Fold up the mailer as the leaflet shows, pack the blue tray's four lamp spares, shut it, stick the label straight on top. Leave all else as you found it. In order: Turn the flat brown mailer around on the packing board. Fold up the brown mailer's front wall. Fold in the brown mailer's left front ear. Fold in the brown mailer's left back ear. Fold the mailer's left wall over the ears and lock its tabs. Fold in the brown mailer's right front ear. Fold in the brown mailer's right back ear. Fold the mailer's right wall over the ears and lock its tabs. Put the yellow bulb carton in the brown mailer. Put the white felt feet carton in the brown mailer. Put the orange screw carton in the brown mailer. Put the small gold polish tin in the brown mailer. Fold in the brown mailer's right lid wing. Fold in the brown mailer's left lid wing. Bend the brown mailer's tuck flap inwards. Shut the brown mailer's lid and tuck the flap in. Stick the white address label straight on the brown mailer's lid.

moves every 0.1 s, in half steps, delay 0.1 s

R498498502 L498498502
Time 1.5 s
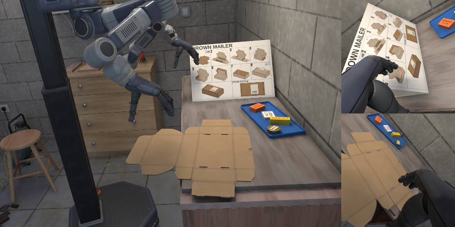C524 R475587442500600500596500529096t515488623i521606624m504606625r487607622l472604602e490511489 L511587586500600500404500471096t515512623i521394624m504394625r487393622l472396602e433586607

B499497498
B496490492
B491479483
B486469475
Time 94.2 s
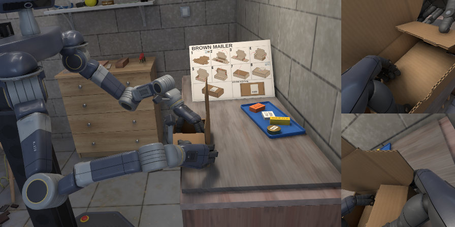C524 R510620446505536593597519487091t518492624i521598625m504598626r488600621l473597606e406616397 L505634479494598481412504547062t515492624i521414626m504414625r487414622l472412609e442617558

R496522499488528500500t496508501m500498500r498496500
R495522495484538501500t497507501i500497501m500499500r499497501l500497501e452522510 Lt496485500
R493522491482542501500t497509502i500494501m500498500e455520513
R490518490479546502500t498510502i500494501e462522522
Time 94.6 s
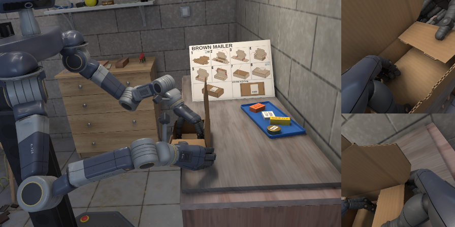C524 R509623445521543588593517469087t518496625i521598625m504599626r488602620l473596606e399619398 L505634479494598480412504547062t515492624i521414626m504414625r487414622l472412609e442617558

R489514492477548504500t498510501i500494501m499496500e473530538 Lt496486499
R493510493483534505500t497513501i499491501m499494500r500498500
R499508494491516503500t497512501i499489502
Rt496508500i499494501m500498500r500499500l499508497
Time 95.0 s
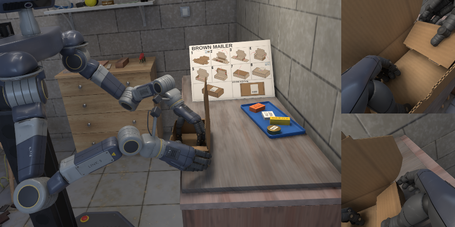C524 R507625443544555571580513441078t519502626i521596626m504596626r487597622l474591608e394624404 L505634479494598480412504547062t515491625i521414626m504414625r487414622l472412609e442617558

Rt496503500i500499501r500501500 Lm499504501
Ri500498500r500499500l499501500 L500544502
R505508497500504502500t496512500i500493500m500497500 L500526502t497487500
R500508498501508504500t496514500i500492500r500498500 L500504502
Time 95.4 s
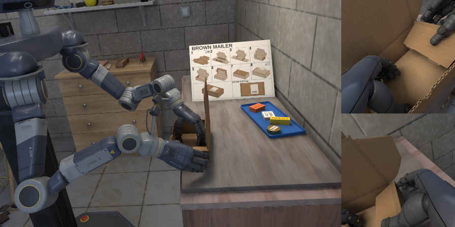C524 R507625443545555570578512439075t519503626i521593627m504595626r487596622l473597606e393625405 L505634479494598480412504547062t515491624i521414626m504413625r487414622l472412609e442617558

R498508500501510504500t497515500i500493500m500497500r500498500l500498501 L500496502t497490499m500505500
R494506501499512504500t496507500i500497500l500498501 L498492502t500501500
R492504501499512504500t496499499i500501500m500500499l500497501 L494482499492488501500t502510500
R491504503499512504500l500497501 L493472495486476502500t503512501m500498500
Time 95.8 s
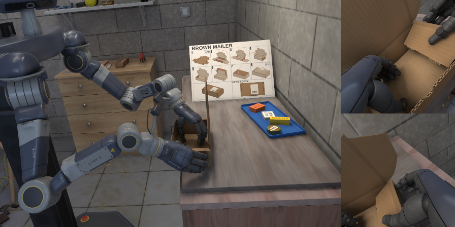C524 R507626443549556567574515434062t520512626i521586626m504592626r488594622l472593608e393627408 L505633479493598481412503547048t512479624i521414626m504417626r487414622l472412609e442617558

R491504503500510502500t495498499i500500499m500499500l500497501 L492468486485470504500t503509500m500497500
R491504503502510502500t496502499i500497499m500498500r500499500l500498500 L490460476483468503500
R491504503501512504500t496505499i500496499m500496500l500497500 L483456458481470505500
R493504503501512504500t496507499i500494500m500495500l500496500 L477458445480472509500t500501500e514490466
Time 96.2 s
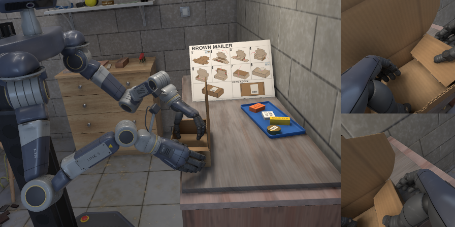C524 R506626443553556564568518428063t519510625i521586626m504591625r488594622l473589609e392629412 L504626475497595469404505527061t515491625i521414626m504415626r487414622l472412609e441618555

R493504503499510504500t497510499i500493500m500493500r500499500l500495500 L488482441482482509500
Rt497510499i500492500m500493500l500494500 L500502464
Rt496504500i500495500l500494500
Rt496504499i500495499m500496500l500495500
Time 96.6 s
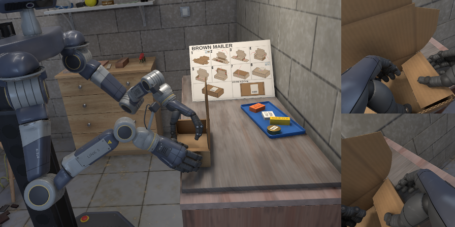C524 R505626444556557560562520424052t519515625i521581626m504584625r488593622l473583609e393630414 L502622464496591458401502513062t515492624i521414626m504415626r487414622l472412609e443616548

Rt497505499i500494499l500496500
R498498502500500500500m500498500
Rm500498500l500498500
Rt497506500i500495500
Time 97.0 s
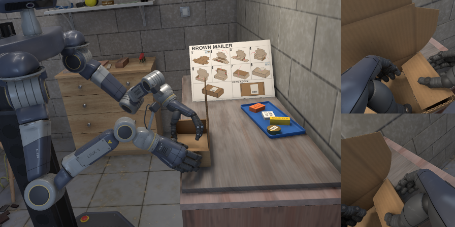C524 R505626444556557560562520424049t518516624i521579625m504580625r488592622l473577609e393630414 L502622464496590458401502513062t515492624i521414626m504415626r487414622l472412609e443616548

Rt498506500i500495500m500498500l500498500
hold
R498504502498502500500t498506499m500498500l500498500 L506508487498498502500
R495504503498506500500i500495500 L521522461493498507500
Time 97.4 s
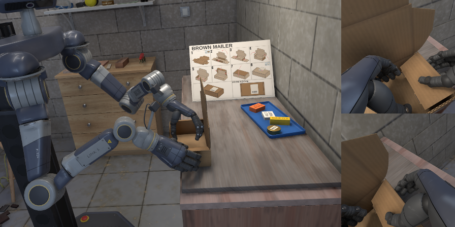C524 R505625444556557560562520424045t518517625i521577625m504578625r488592622l473575609e393630414 L502622464497590458401503513062t515492624i521414626m504415626r487414622l472412609e443616548

R493504503500508502500t498506499m500498500l500498500 L522524457491498507500
R495504503499510504500t498506499i500494499 L510512477m500499500
R495504503500508502500 L503502496
Rt497504500l500499500 L500498502500500500500
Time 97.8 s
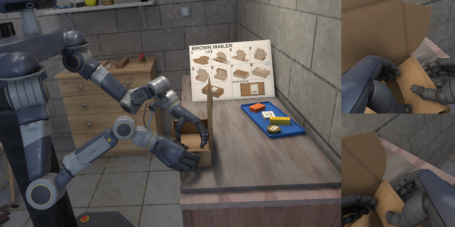C524 R504626444559558556557520420042t518519624i521576626m504576625r488592622l473573609e393631416 L505625457494588453401499512062t515492624i521414626m504416626r487414622l472412609e444615544

Rt497502500i500496500 Lm500498500
Rt497500500i500497500
hold
R497500504t498500500i500498500 L499508494498496500500m500498499
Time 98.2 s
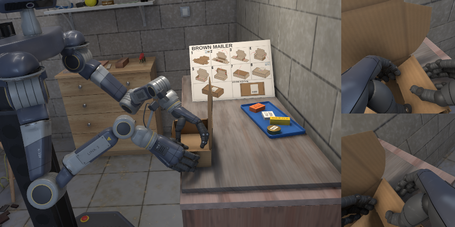C524 R504626444560558556555520419041t518519624i521576625m504575625r488592622l473572609e393631417 L506625457494588454401499512062t515492624i521414626m504415626r487414622l472412609e444615544

R497500506t500501500i500500499 L499520484494490499500
R495500507t500499500i500501500m500502500r500502500l500502500 L497524481494490501500m501497500
R494498509500500500500t501497500i500502500m500503500r500503500l500503500
R495498503511492506500t501495500i500502500m500505500r500505500l500505500e503498496
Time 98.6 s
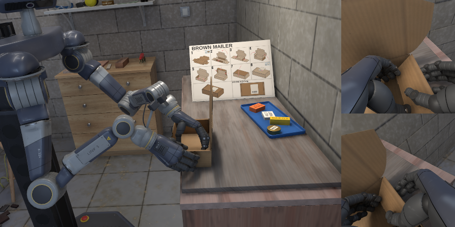C524 R503626444560558555555520419044t518519624i521580625m504576625r488593622l473573609e393632417 L506629454497587450400500506063t513492624i521415626m504414625r487414622l472412609e443616543

R495494493532478512500t499491500i500506500m500508500r500508500l500512500e506496491 L498502500t502500500
R496492485544464516500t498492500i499506500m500507500r500505500l500513500e514490476 Lm500500499
R499490480542452515500t497494500i499505500r500501500 Lt503500500
R502490478528444513500t498497500i499503500r500496500l500503500 Lm499501500
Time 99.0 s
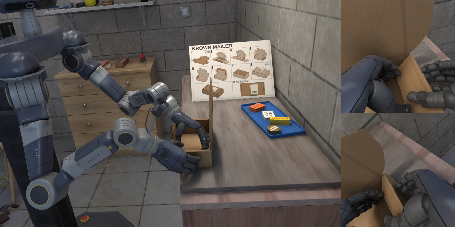C524 R502625443542547578566543439060t517510624i521587625m504584625r488600622l473587609e394631415 L506629454497587450400500506063t514492624i521414626m505413625r487414622l472412609e442617543

R502492478509436508500r500494500
R505496483494432501500t499499500i500499500r500493500
R506496487485430495500r500493500 Lm500501500
R505498493478438486500i501498500r500493500
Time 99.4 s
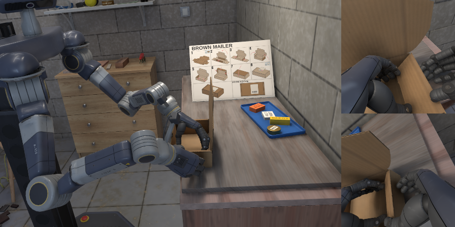C524 R502624438498545589584549477063t516508624i520589625m504585625r488593622l473588609e405620400 L506629454497587450400500506063t516492624i521414626m504414625r487414622l472412609e442617543

R502504500469458466500i501497500r500494500 Li500501499
R495514505464480447500e468522509
R488520512470502438500i502497500 Lt499500500
R487518514481514446500 L496502499495494493500
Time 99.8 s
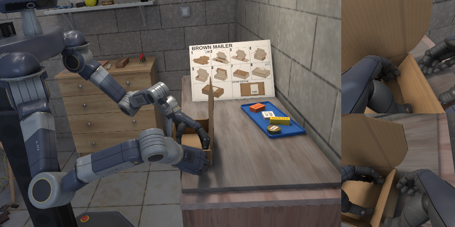C524 R502627437493567574598520492062t515508624i521586625m504585625r488587622l473588609e409615397 L506629454497587450400500506062t516492624i521415625m504414625r487414622l472412609e442617543

R494508513491510470500 L499512496488480476500
R498500512 L500518488484474465500i500500501
R500500512 L498518475486480473500
R501500516i500500501 L498514467490488486500
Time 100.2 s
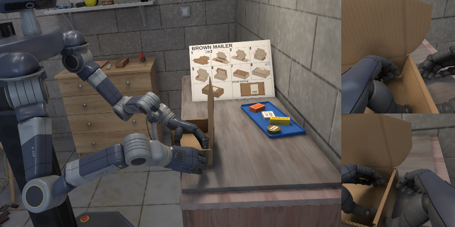C524 R502628438510571570599500486062t513508624i522586625m504585625r488586622l473588609e399624404 L507631452518581444402516492063t512492624i521415625m504414625r487414622l472412609e436622543

R500500522t504500500 L495512461t506500501
R498502524t507499500 L492508462t510501501
L494506479498498500500t511502501
Rt509499501i501499500 Lt513503501
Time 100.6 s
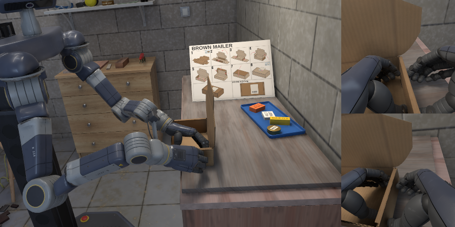C524 R502628439510571569599500486061t510509624i521587626m504585625r488586622l473588609e399624404 L507632447522579443403519489060t507490623i520415626m504414625r487414622l472412609e435622539

Rt510498501 L496506487t515503501i501500500
Rt511498501 Lt517504501
Rt512498501 Lt519504501
Rt513498501 Lt520504501i502499499
R501502516502498500500t514498501 L495508491496496497500t521504501i502499500
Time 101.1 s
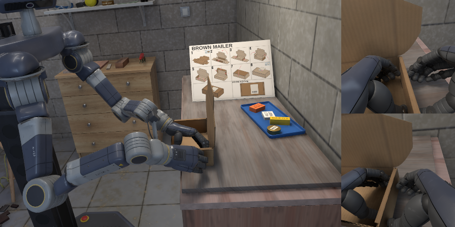C524 R502628439510571569599500486062t510509624i521586626m504585625r488586622l473588609e399624404 L507632447522579443402519489060t507490623i520415626m504414625r487414622l472412609e435622539

R508502512502492500500t515498501 L496510497496490497500t523504501
R513502506502490500500t516499500 L497514504496488499500t523503500i500499500
R508500503t516499500i501500499 L497516506t521504500i499500500
R500490502498500500500t508501500 L495516505
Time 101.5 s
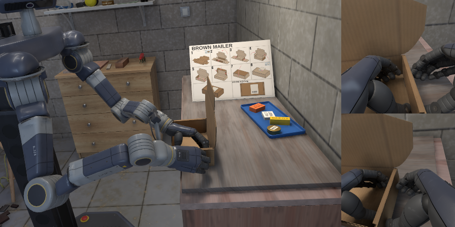C524 R504629438507572569600500491063t512507624i521585626m504585625r488586622l473588609e402622402 L508633448525579444403519484061t516490624i522414625m504414625r487414622l472412609e434623539

R497464504482500501500t503509500i500496500m500498500 Lt513505500
R497446508467500504500t501502500i499500500m500501500e534454457 Lt509505500
R497442516457500505500e547440451 L496508497t508506499
R497452528452502506500i500502500 Lt506506499r498501501
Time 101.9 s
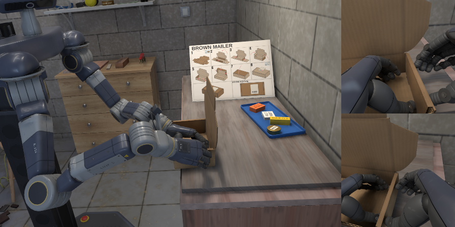C524 R504623437504580559600500493058t514511624i521583625m504584625r488586622l473588609e406617397 L508634449526578444403520484061t524490625i521414625m504414625r489414621l472412609e433624540

R497474540452504510500t503497500 Lt505507499
R498492536458506509500t500499500 Lt502505500r497501501
R499498520477504504500 Lt500503500
Lt498502500
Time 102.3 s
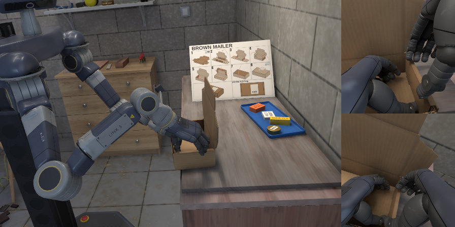C524 R503617442500596529600503491062t516508624i521585625m504586625r488586622l473588609e419605392 L507634449526578443404521483065t527495624i521414625m504415625r489414622l472412609e432624540

Lt496501500r496500500
Lt495500500
Lt493499500
R500498502 Lt492498500
